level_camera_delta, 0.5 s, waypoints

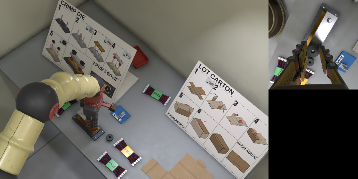R -68 1618 811, 0 100 0, 25 0 97, 26. Base. Camera 2489, 5 86 51, 100 -6 0

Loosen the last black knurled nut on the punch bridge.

R500501500500373500515 B500500500
